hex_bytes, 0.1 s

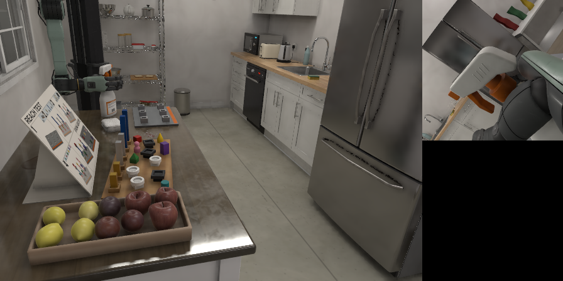R -510 352 1659, 49 0 87, 87 0 -49, 70, tips 20 11 149, 27 100 150, 5 100 150, -16 101 145. Base. Camera 1462, 2 39 92, 100 -4 0

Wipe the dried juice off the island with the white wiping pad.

7F87FE7E180080080063C800800800800800800800800800800800800800800800
